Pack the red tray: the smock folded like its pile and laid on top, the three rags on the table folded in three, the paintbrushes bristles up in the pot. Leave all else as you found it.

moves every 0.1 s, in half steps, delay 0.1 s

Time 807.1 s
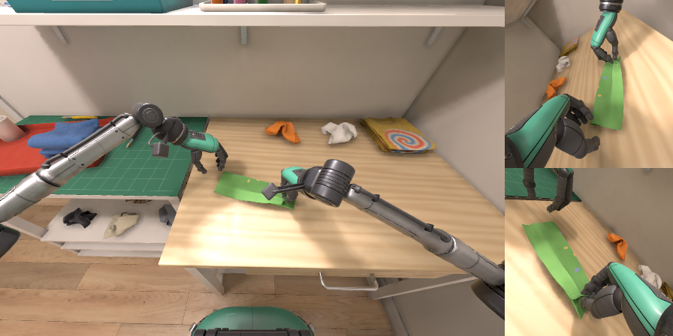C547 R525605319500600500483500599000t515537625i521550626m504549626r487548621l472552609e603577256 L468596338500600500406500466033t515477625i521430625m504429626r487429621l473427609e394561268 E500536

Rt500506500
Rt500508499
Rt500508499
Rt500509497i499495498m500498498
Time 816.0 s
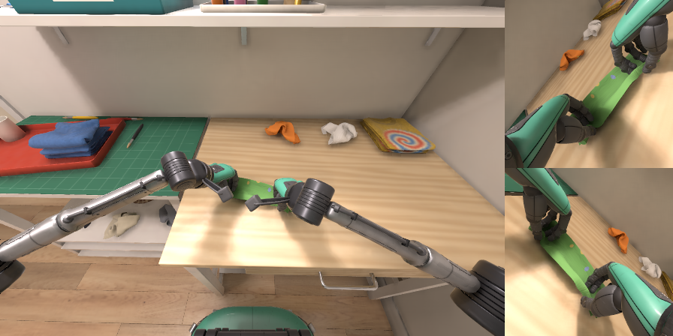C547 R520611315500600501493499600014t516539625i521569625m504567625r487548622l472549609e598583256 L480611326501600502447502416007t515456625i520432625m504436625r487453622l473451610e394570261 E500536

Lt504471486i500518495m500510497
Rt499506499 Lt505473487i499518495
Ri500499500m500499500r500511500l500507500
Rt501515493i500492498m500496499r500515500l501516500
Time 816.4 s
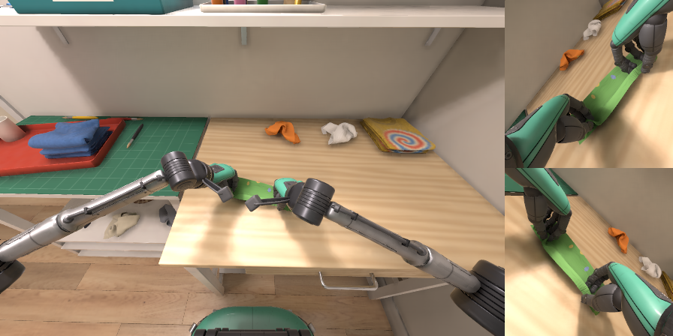C547 R520611315500600501493499600011t516543625i521569625m504567625r487548622l472549609e598583256 L480611326501600502447502415000t515446622i521435625m504439625r487442622l473440610e394570261 E500536

Rt502525488i500486497m500493498
Rt503527485i500484496m500492498
Rl500503500
Ri499486496
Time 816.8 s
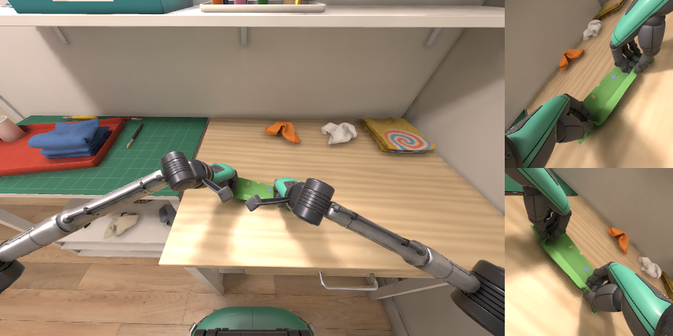C547 R520611315500600501493499600000t517551622i521567625m504565624r487562622l473564609e598583256 L480611326501600502446502416000t515446622i521435625m504439625r487442622l473440610e394570261 E500536

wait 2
R502494502 L498498502
R502480506 L498484504
R501468510 L500472508
R500464506 L502464506e501484514
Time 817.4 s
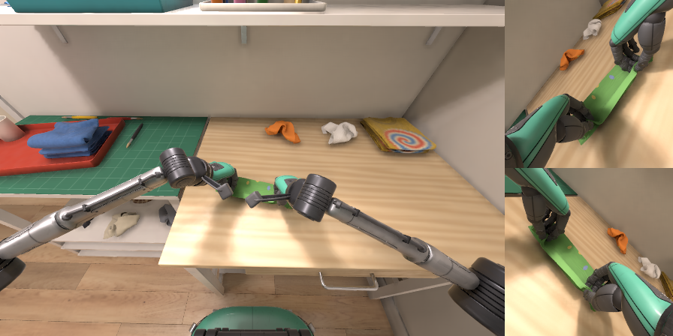C547 R520608315500600500493500600000t517552622i521567625m504565625r487562622l473564609e597582257 L480608326500600500447500415000t515446622i521435625m504440625r487442622l473440610e394569262 E500536

R500462506 L500462506
R502462506 L500462506
R502464506 L502464506
R502468506e497488520 L502468506
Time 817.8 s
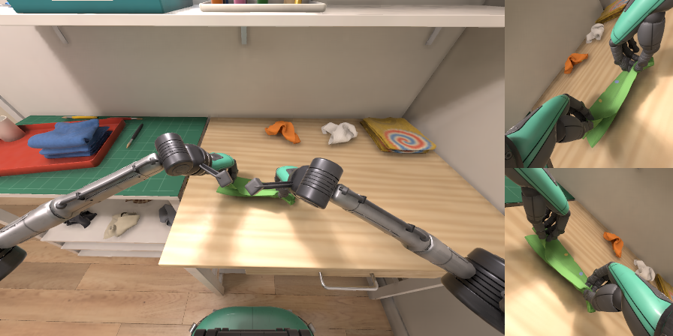C547 R520601317500600500493500600000t517552622i521567625m504565625r487562622l473564609e596581260 L480601328500600500447500415000t515446622i521435625m504440625r487442622l473440610e394567264 E500536

R500480504e499490514 L500480504
R500492502 L500492502
hold
hold
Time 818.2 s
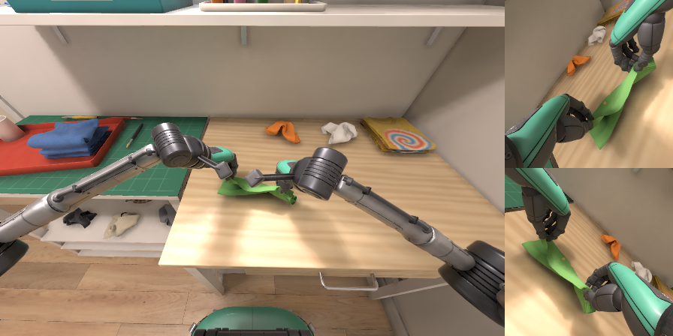C547 R520597317500600500493500600000t517552622i521567625m504565625r487562622l473564609e596580262 L480597328500600500447500415000t515446622i521435625m504440625r487442622l473440610e395566266 E500536

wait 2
R503488510504500500500 L502488508504500500500
R507474522506500500500 L505474514506500500500
R507468526508500500500 L505468518508500500500
R507468526508500500500 L505468518508500500500
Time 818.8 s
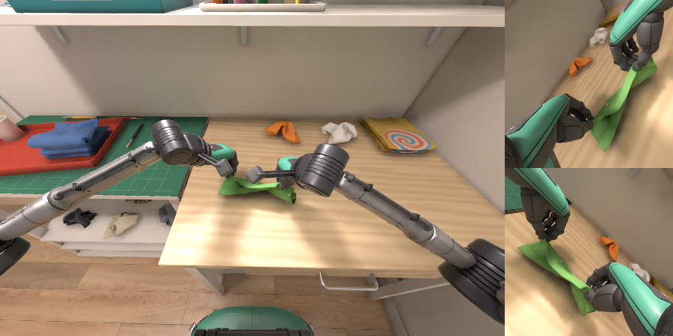C547 R521595320500600502493498600000t517552622i521567625m504565625r487562622l473564609e596579264 L480595330500600503447502415000t515446622i521435625m504440625r487442622l473440610e395565267 E500536

R507468526510500499500 L505468520510500499500
R507468526510500499500 L507468520510500499500
R509470526508502500500 L507470518508500500500
R509472528508500500500 L507472520508500500500
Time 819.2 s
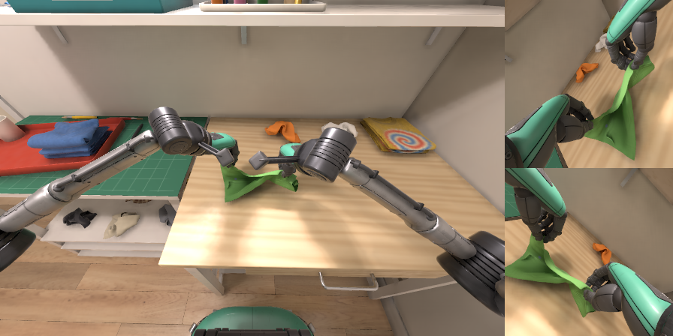C547 R522587326500600509493491599000t517552622i521567625m504565625r487562622l473564609e596576267 L482587335500600510447508416000t515446622i521435625m504440625r487442622l473440610e397564270 E500536

R508480530508500500500 L507480524506500500500
R508488530 L507488528506500500500
R510498532 L510498532
R510506534502500500500 L510506536
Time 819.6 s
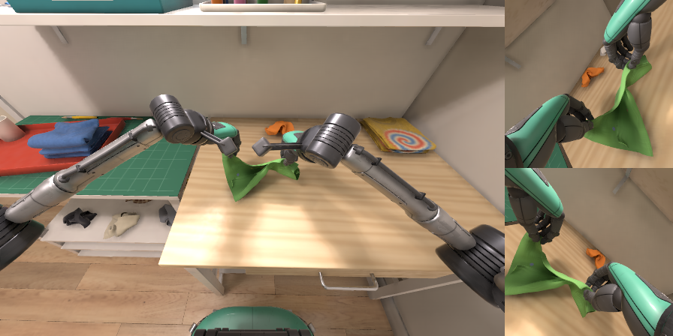C547 R524584333500599513494487599000t517552622i521567625m504565625r487562622l473564609e595575268 L483584341500599514447512416000t515446622i521435625m504440625r487442622l473440610e400563273 E500536

R510510536 L510510538
R510512536 L510512538
R512512535 L512512537
R510512532 L510512536
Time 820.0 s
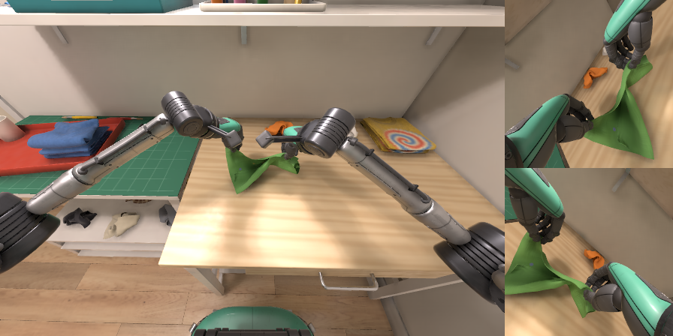C547 R525586340500599514494486599000t517552622i521567625m504565625r487562622l473564609e595575269 L484586348500599514447512416000t515446622i521435625m504440625r487442622l473440610e403564275 E500536

R507506520 L507508522
R502502508
hold
hold
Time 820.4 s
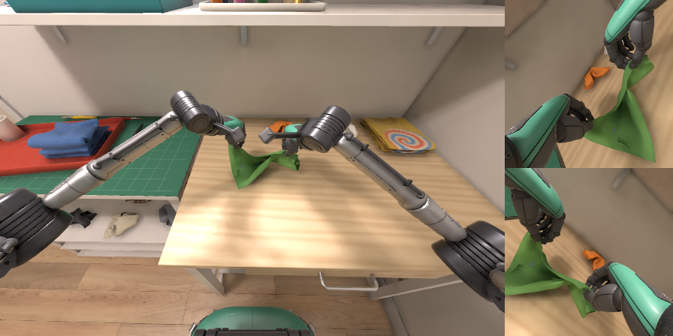C547 R526587344500599514494486599000t517552622i521567625m504565625r487562622l473564609e594575269 L486588353500599514447512416000t515446622i521435625m504440625r487442622l473440610e406564277 E500536

hold
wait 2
Rt501515491i500489497m501496498r500502500l500502500
Rt500494500i500498499m501503500r500508500l500508500
Rt499477503i500508501m500511501r501510500l500512500
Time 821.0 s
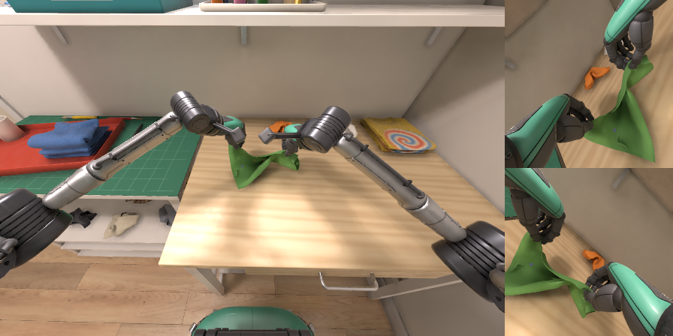C547 R526587344500599514494486599000t517551621i521566625m504565624r487564622l473566609e594575269 L486588353500599514447512416000t515446622i521435625m504440625r487442622l473440610e406564277 E500536

Rt499471503i500512501m500513501r501510500l500512500
Rt499469502r500509500l500508500
Rt499482500m500504500
Rt499492500
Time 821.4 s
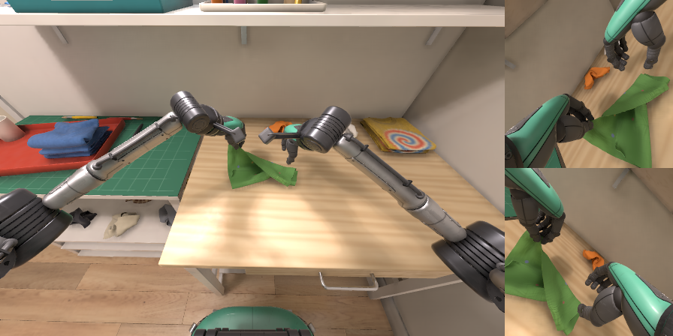C547 R526587344500599514494486599045t515518624i521578626m504578625r488577622l472579610e594575269 L486588353500599514447512416000t515446622i521435625m504440625r487442622l473440610e406564277 E500536

hold
hold
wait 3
R508490498498500506500 L500472494508496492500e484494493
R518480497497500514500 L501446486517492483500
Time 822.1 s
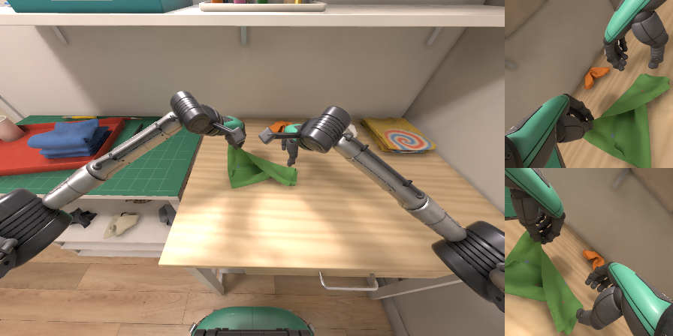C547 R527587344499599513494486599047t515516624i521578626m504578625r487578622l473580610e595575269 L486586352501599516448515416000t515446622i521435625m504440625r487442622l473440610e405564277 E500536

R522474495497500518500e525488485 L501432482523490479500
R520474495497498518500 L503436482523490479500
R522474497497500516500 L503436484523490479500
R524476497497500518500 L503438486521490481500
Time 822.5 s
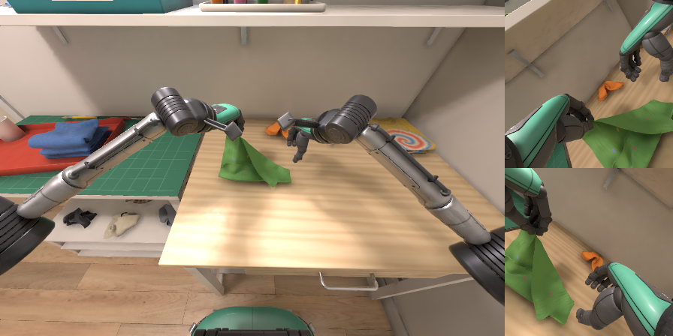C547 R530582344487599511495488599047t515516624i521578626m504578625r487578622l473580610e599573267 L487573350512594532456534417000t515446622i521435625m504440625r487442622l473440610e401564274 E500536

R526476495497500520500 L503436486521490483500
R530474492495498524500 L505436486521488485500
R532474492493498526500 L505434488521486489500
R536476494493498528500 L507436488522484491500
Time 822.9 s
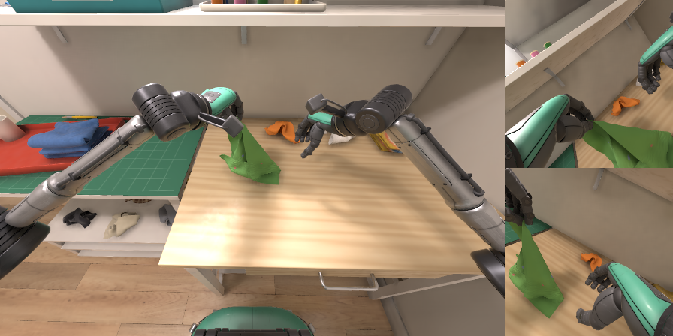C547 R535577343472596507496492600047t515516624i521578626m504578625r487578622l473580610e604572262 L488560348519586548468551421000t515446622i521435625m504440625r487442622l473440610e400565272 E500536

R536476494492498530500 L507436490522484493500e517496515
R538476492492498530500 L507436490522484493500e519494517
R538474492494498530500 L507436490522484491500e523496519
R536478492493498528500 L505440490520486491500
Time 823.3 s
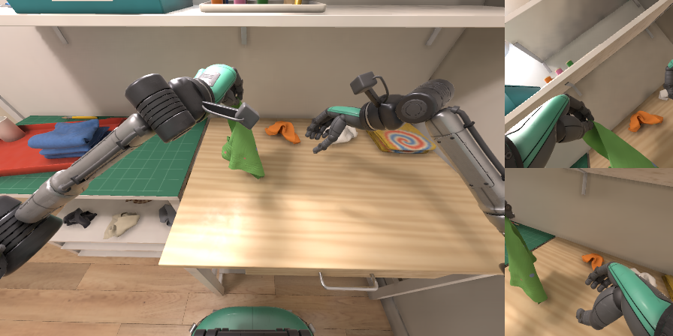C547 R543571341450586500496498600047t515516624i521578626m504578625r487578622l473580610e609571255 L490544346516574565481567428000t515446622i521435625m504440625r487442622l473440610e404565276 E500536

R522486495495498518500 L504462492512492495500
hold
L500500500
hold
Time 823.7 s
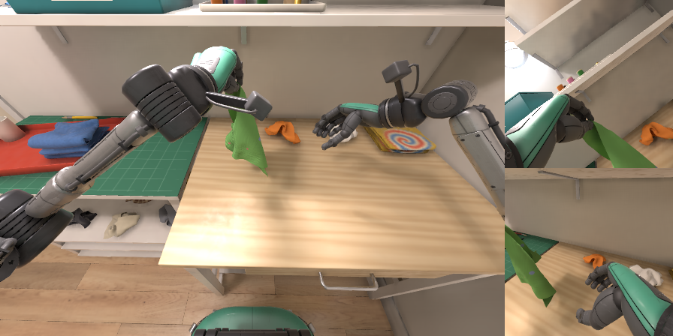C547 R546569341443582497495500600047t515516624i521578626m504578625r487578622l473580610e610572253 L490539345515571569485571431000t515446622i521435625m504441625r487442622l473440610e406565277 E500536

hold
hold
hold
L500498500
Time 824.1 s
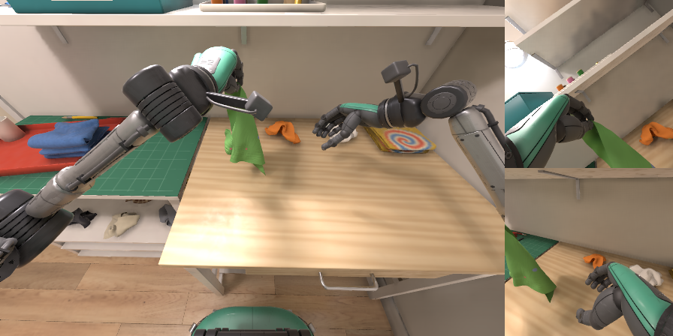C547 R546569341443582497495500600047t515516624i521578626m504578625r487578622l473580610e610572253 L490539345515571569485571431000t515446622i521435625m504441625r487442622l473440610e406565277 E500536

hold
hold
hold
hold
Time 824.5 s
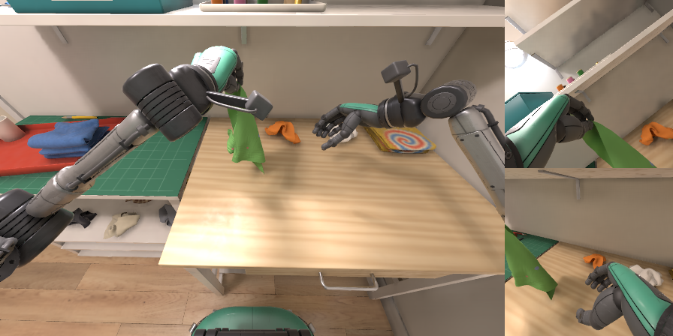C547 R546569341443582497495500600047t515516624i521578626m504578625r487578622l473580610e610572253 L490539345515571569485571431000t515446622i521435625m504441625r487442622l473440610e407564277 E500536

hold
hold
hold
hold
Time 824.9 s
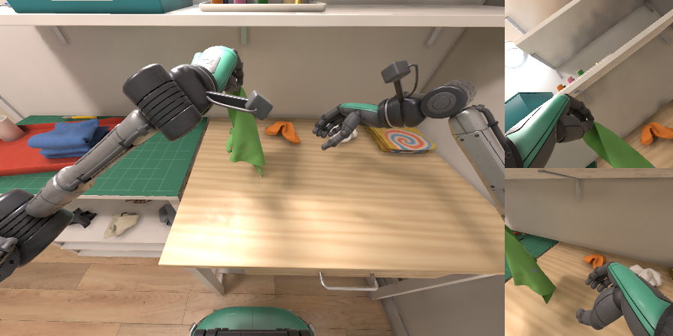C547 R546569341443582497495500600047t515516624i521578626m504578625r487578622l473580610e610572253 L490539345515571569485571431000t515446622i521435625m504441625r487442622l473440610e407564277 E500536

hold
hold
hold
hold
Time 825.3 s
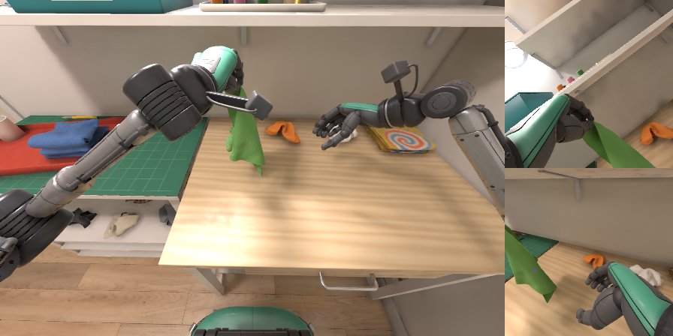C547 R546569341443582497495500600047t515516624i521578626m504578625r487578622l473580610e610572253 L490539345515571569485571431000t515446622i521435625m504441625r487442622l473440610e407564277 E500536

hold
hold
hold
hold
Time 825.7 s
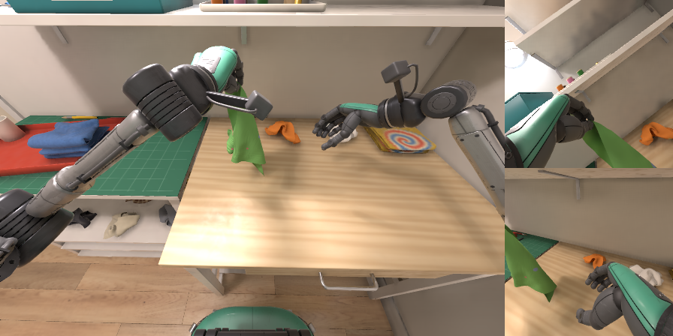C547 R546569341443582497495500600047t515516624i521578626m504578625r487578622l473580610e610572253 L490539345515571569485571431000t515446622i521435625m504441625r487442622l473440610e407564277 E500536

hold
hold
hold
hold
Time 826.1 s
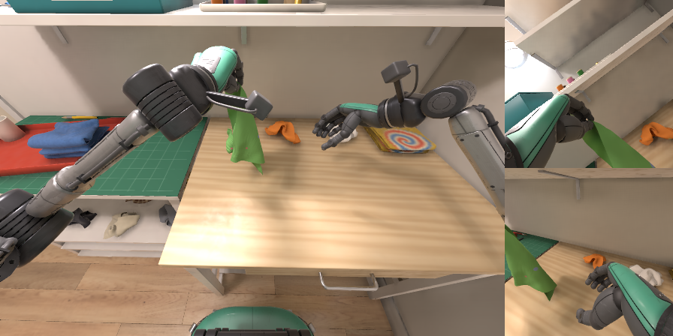C547 R546569341443582497495500600047t515516624i521578626m504578625r487578622l473580610e610572253 L490539345515571569485571431000t515446622i521435625m504441625r487442622l473440610e407564277 E500536

hold
hold
hold
hold
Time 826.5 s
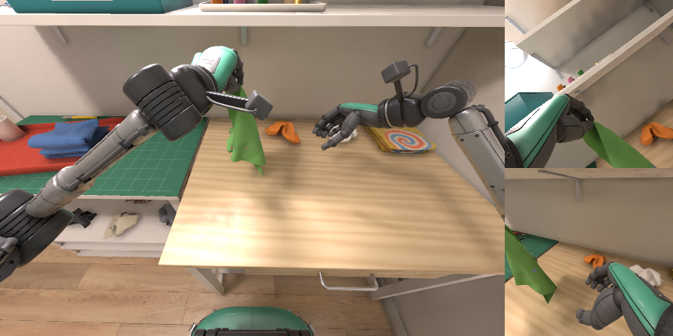C547 R546569341443582497495500600047t515516624i521578626m504578625r487578622l473580610e610572253 L490539345515571569485571431000t515446622i521435625m504441625r487442622l473440610e407564277 E500536

hold
hold
hold
hold
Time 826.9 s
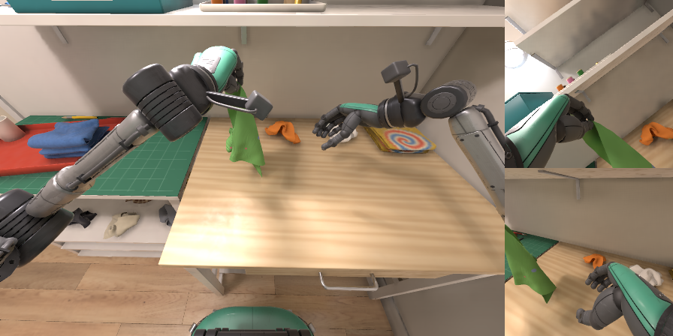C547 R546569341443582497495500600047t515516624i521578626m504578625r487578622l473580610e610572253 L490539345515571569485571431000t515446622i521435625m504441625r487442622l473440610e407564277 E500536

hold
hold
hold
hold
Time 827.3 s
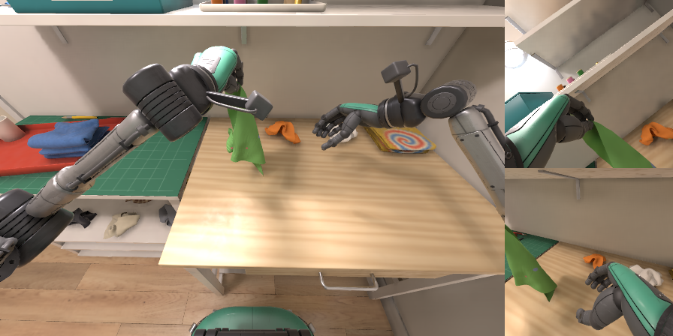C547 R546569341443582497495500600047t515516624i521578626m504578625r487578622l473580610e610572253 L490539345515571569485571431000t515446622i521435625m504441625r487442622l473440610e407564277 E500536

hold
hold
R492508494503514510500t500501500i500499500m500499500r500499500 L502490500500492500500
R483518489507526518500t500502500l500499500 L502480498500486500500
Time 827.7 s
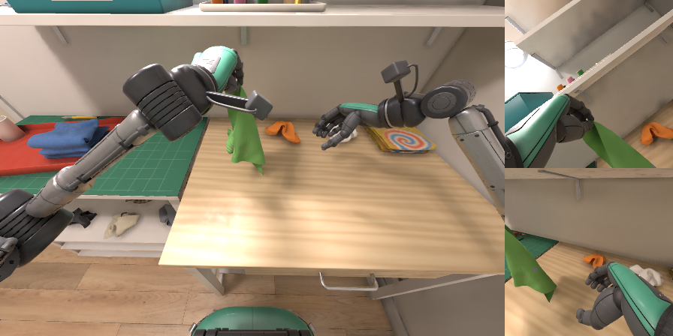C547 R546569341442582498496500600047t515516624i521578626m504578625r487578622l473580610e610572253 L490539345515571569485571431000t515446622i521435625m504441625r487442622l473440610e407564277 E500536

R479522483507530520500i500498500m500498500 L504474498500484500500
R477520483507530520500t500501500i500499500m500499500r500498500 L502474498500484500500
R475522485507530522500t500505500i500497500m500499500l500499500 L502476498500484500500
R475522485509530522500t500501500i500499500r500498500 L502476500500484500500
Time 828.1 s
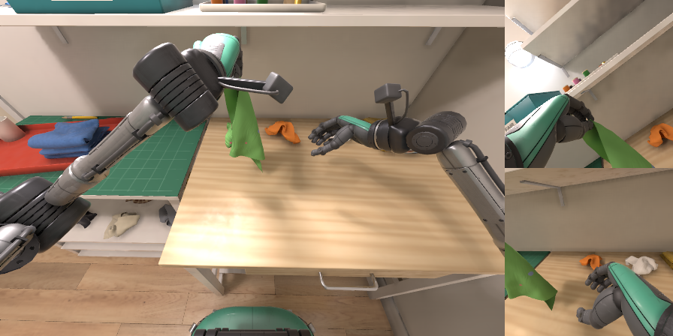C547 R541573338433572515519497598044t515517624i521576626m504576625r487577622l472579610e610578244 L490534345507571570493571430000t515446622i521435625m504441625r487442622l473440610e413563282 E500536

R475522485509530522500t500505499i500497499m500498499l500498500 L502476500500484500500
R475522485507528520500t500500499i500499500m500498500r500499500l500499500 L502476498500484500500
R475522485507528520500t500499500r500499500l500499500 L502476498500484502500
R473522485507530522500t500499500i500499500m500498500r500498500l500499500 L502474498500484502500
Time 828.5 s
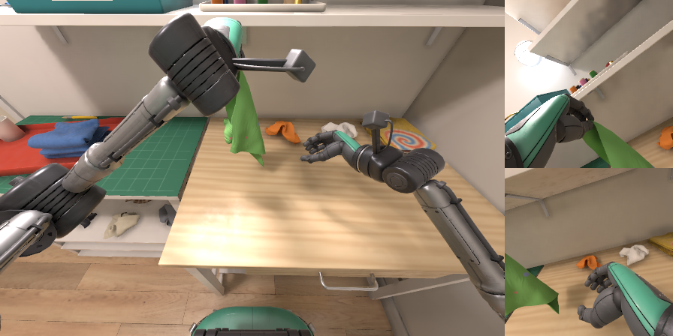C547 R535578335427559536542497591039t515520624i521574625m504574625r487575622l472577610e600590231 L490528345497571571502571429000t515446622i521435625m504441624r487442622l473440610e421558288 E500536

R473522485507530522500t500503500m500500499l500498500 L502474500500484500500
R477520487507528520500t500501500m500499500r500499500l500499500 L502478500500484500500
R486512491505518512500t500503500i500498500 L500486500
Rt500506499i500496499m500498500
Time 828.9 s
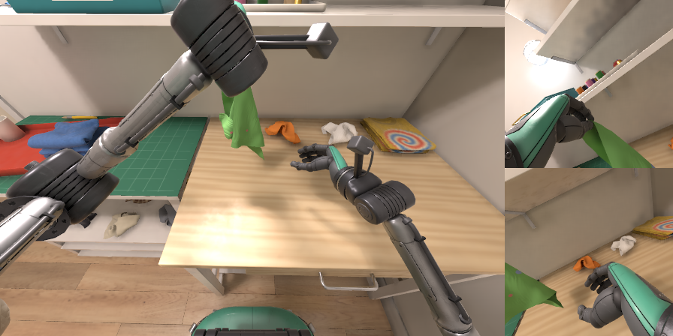C547 R531581333428548551558500581037t515522624i521573625m504573625r488573622l472576610e589598223 L491524345490571570509571430000t515445622i521435625m504441624r487442622l473440610e426555291 E500536

Rt500499500i500501500m500500501
Rm500501500
Rt500496501m500501500
R500500500
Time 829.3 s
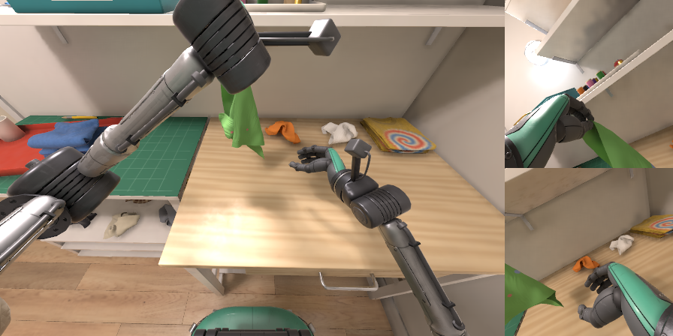C547 R531581333429547552559500581037t515521624i521573625m504573625r488573622l472576610e586599221 L490524345490571570509571430000t515445622i521435625m504441624r487442622l473440610e427554291 E500536

hold
hold
hold
hold
hold
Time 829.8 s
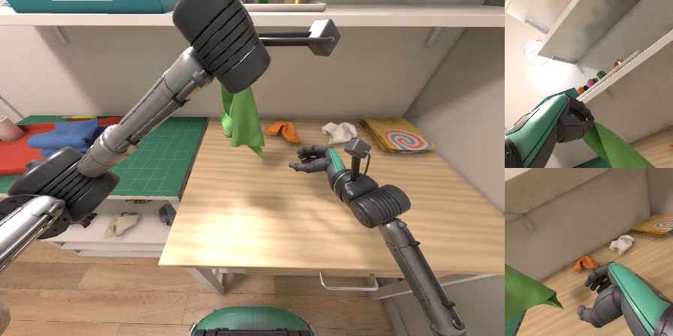C547 R531581333429547552559500581038t515521624i521573625m504573625r488573622l472576610e586599221 L490524345490571570509571430000t515445622i521435625m504441624r487442622l473440610e426554291 E500536

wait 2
R484502507
R467506516e479510523
R459506518e471512529
R459508518e469512528
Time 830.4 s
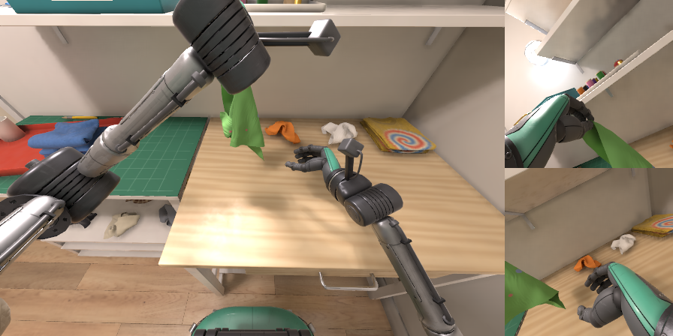C547 R526582335429547552559500581038t515521624i521573625m504573625r488573622l472576610e582601225 L490524345490571570509571430000t515445622i521435625m504441624r487442622l473440610e426554291 E500536

R459508518e467512526
R461506518e467510524
R463508520e469508524
R463510520e469506522
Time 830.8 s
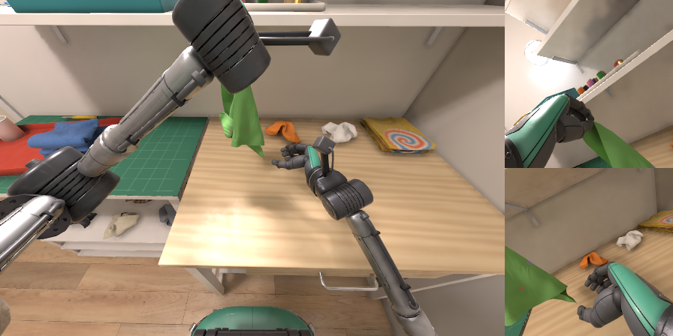C547 R518584338429547552559500581038t515521624i521573625m504573625r488573622l472576610e575603230 L490524345490571570509571430000t515445622i521435625m504441624r487442622l473440610e427554291 E500536

R463514522e471506519
R467516522e473504519
R469518524e475504517
R471518521e477502515
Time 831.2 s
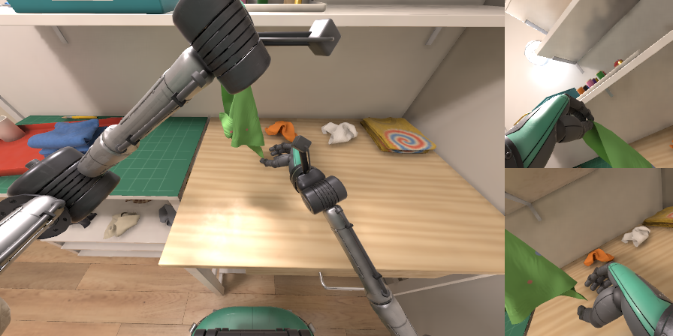C547 R511587342429547552559500581038t515521624i521573625m504573625r488573622l472576610e571604233 L490524345490571570509571430000t515445622i521435625m504441624r487442622l473440610e427554291 E500536

R483512515e485502511
Re494502504
R500500500
hold
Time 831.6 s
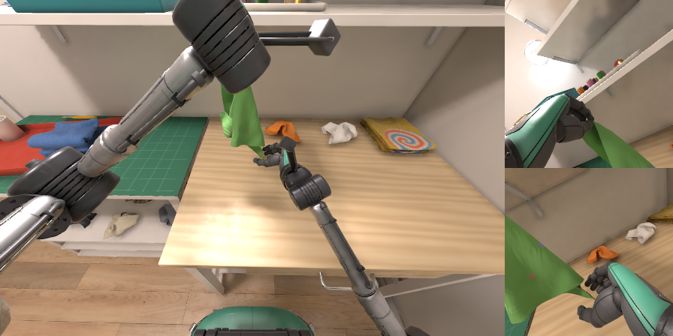C547 R507589345429547552559500581038t515521624i521573625m504573625r488573622l472576610e567604235 L490524345490571570509571430000t515445622i521435625m504441624r487442622l473440610e427554291 E500536

hold
Rt500503500i500498500m500497500r500497500l500499500
Rt500505500i500496500m500495500r500495500l500496500
Rt500505500r500495500
Rt500505500i500496500m500495500r500495500l500496500
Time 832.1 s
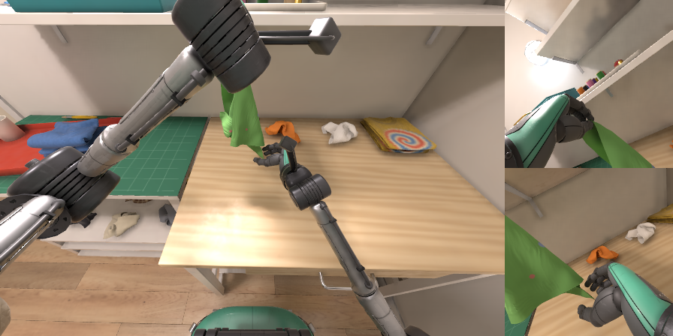C547 R507589345429547552559500581033t515523624i521571625m504571625r488571622l472574610e567604235 L490524345490571570509571430000t515445622i521435625m504441624r487442622l473440610e427554291 E500536

Rt500504500i500496500m500495500r500494500l500496500
Rt500504500i500496500m500495500r500495500l500495500
Rt500504500i500496500m500495500r500494500l500495500
Rt500504500i500496500m500495500r500494500l500494500
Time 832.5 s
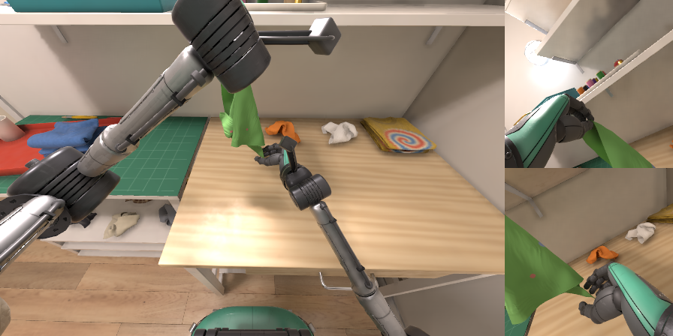C547 R507589345429547552559500581021t515529624i521566625m504564625r488563622l472568610e567604235 L490524345490571570509571430000t515445622i521435625m504441624r487442622l473440610e427554291 E500536

Rt500504500i500496500m500495500r500494500l500494500
Rt500504500i500496500m500495500r500494500l500494500
Rt500504500i500496500m500495500r500494500l500494500
Rt500505500i500496500m500495500r500494500l500494500
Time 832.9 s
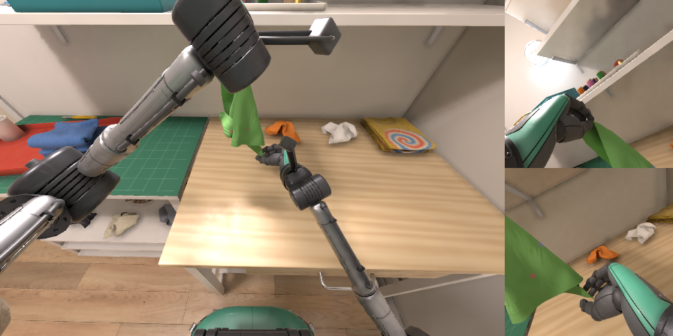C547 R507589345429547552559500581010t515534624i521561625m504558625r487556622l472561610e567604235 L490524345490571570509571430000t515445622i521435625m504441624r487442622l473440610e427554291 E500536

Rt500505500i500496500m500495500l501494500
Rt500505500i500495500m500495500l501495500
Rt500505500i500495500m500495500r500497500l500494499
Rt499505500i500495500m500495500r500496500l500495499
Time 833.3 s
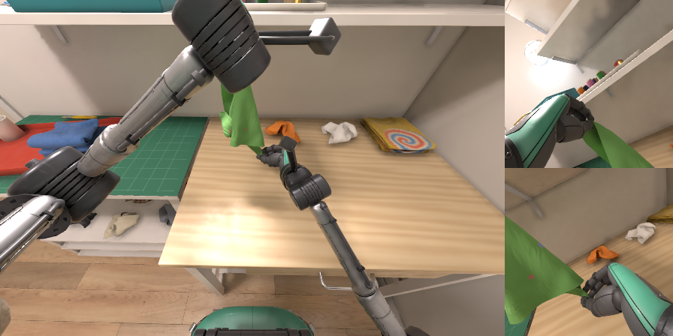C547 R507589345429547552559500581000t515539625i521556626m504552626r487551622l473553610e567604235 L490524345490571570509571430000t515445622i521435625m504441624r487442622l473440610e427554291 E500536

Rt500507499i500494499m500495499
Rt500505499i500493499
Rt500503498i500493498
Rt500506498i499496499
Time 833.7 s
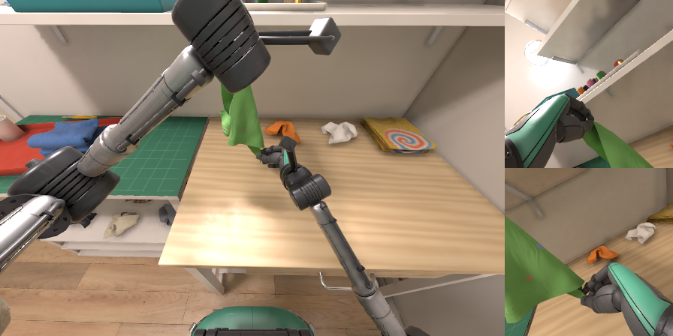C547 R507589345429547552559500581000t515539626i522554626m504551627r487547622l472549609e567604235 L490524345490571570509571430000t515445622i521435625m504441624r487442622l473440610e427554291 E500536

Rt501518494i499492497m501494497
Rt502529488i498487494m501492495
Rt504536483i498482492m501490494
hold
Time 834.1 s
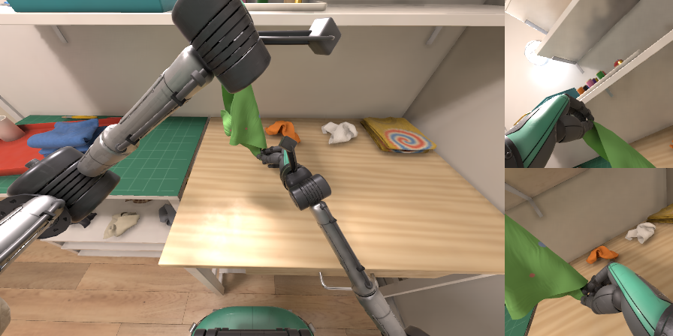C547 R507589345429547552559500581000t515541625i521552626m504549626r487547622l472549609e567604235 L490524345490571570509571430000t515445622i521435625m504441624r487442622l473440610e427554291 E500536

hold
hold
hold
R512478499499498486500 L482514501492506494500e475510489
